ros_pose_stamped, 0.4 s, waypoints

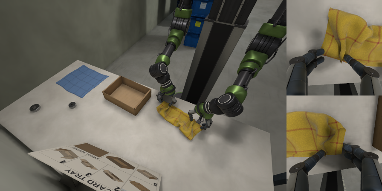R 465 -105 33, -2 0 -100, -5 -100 0, 49, tips 0 -34 146, 12 32 147, -12 33 147. L 499 111 35, -2 0 -100, -11 -99 0, 50, tips 0 34 146, 12 -33 147, -12 -33 147. Base. Camera 968 72 693, -54 -37 -76, -55 83 -2
right_pose: {position: {x: 0.4648, y: -0.1047, z: 0.0335}, orientation: {x: -1.000, y: 0.026, z: 0.009, w: 0.001}}
right_gripper: {position: 0.0490}
right_thumb: {thumb_x: 0.0000, thumb_y: -0.0337, thumb_z: 0.1457}
right_index: {index_x: 0.0115, index_y: 0.0323, index_z: 0.1470}
right_middle: {middle_x: -0.0115, middle_y: 0.0325, middle_z: 0.1467}
left_pose: {position: {x: 0.4992, y: 0.1109, z: 0.0347}, orientation: {x: -0.998, y: 0.056, z: 0.008, w: 0.002}}
left_gripper: {position: 0.0496}
left_thumb: {thumb_x: 0.0000, thumb_y: 0.0339, thumb_z: 0.1456}
left_index: {index_x: 0.0115, index_y: -0.0329, index_z: 0.1466}
left_middle: {middle_x: -0.0115, middle_y: -0.0327, middle_z: 0.1466}
base: {forward: 0.0000, left: 0.0000, turn_left: 0.000}

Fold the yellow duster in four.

right_pose: {position: {x: 0.4922, y: -0.1128, z: 0.1256}, orientation: {x: -1.000, y: 0.001, z: -0.027, w: 0.002}}
right_gripper: {position: 0.0526}
right_thumb: {thumb_x: 0.0000, thumb_y: -0.0360, thumb_z: 0.1456}
right_index: {index_x: 0.0115, index_y: 0.0347, index_z: 0.1470}
right_middle: {middle_x: -0.0115, middle_y: 0.0351, middle_z: 0.1466}
left_pose: {position: {x: 0.5174, y: 0.1178, z: 0.1265}, orientation: {x: -1.000, y: 0.016, z: -0.025, w: 0.003}}
left_gripper: {position: 0.0522}
left_thumb: {thumb_x: 0.0000, thumb_y: 0.0356, thumb_z: 0.1455}
left_index: {index_x: 0.0115, index_y: -0.0345, index_z: 0.1466}
left_middle: {middle_x: -0.0115, middle_y: -0.0352, middle_z: 0.1466}
